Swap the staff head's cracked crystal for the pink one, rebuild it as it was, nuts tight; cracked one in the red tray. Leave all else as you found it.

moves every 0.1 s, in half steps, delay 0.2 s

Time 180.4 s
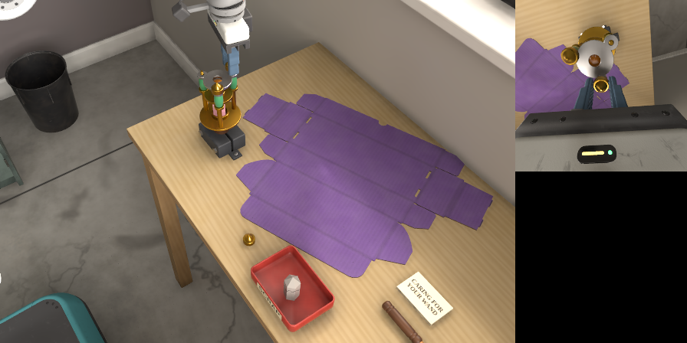C552 R485685462500600500461500592024e413599411

R500502500
R500506500
R500510500
R500512500
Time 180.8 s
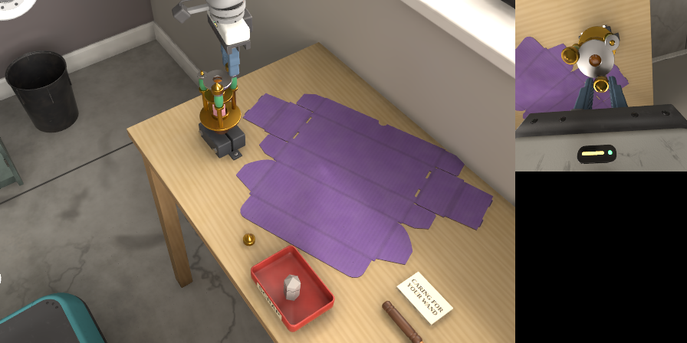C552 R485686462500600500461500592024e413599411

hold
hold
R499502499501546501500
R499502499501592501500
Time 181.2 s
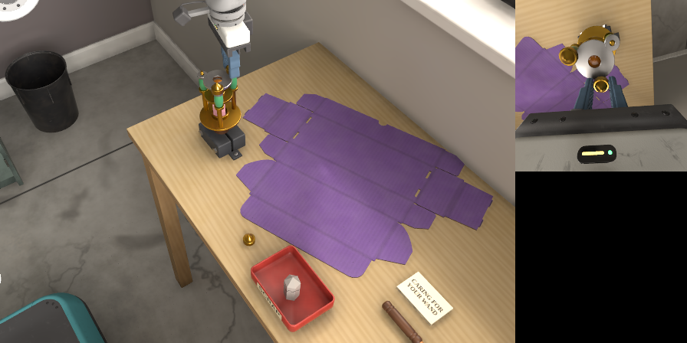C552 R485687462500600500461500592024e413600411

R499502499501618501500
R499502499501620501500
R499502499501620501500
R499502496501620501500
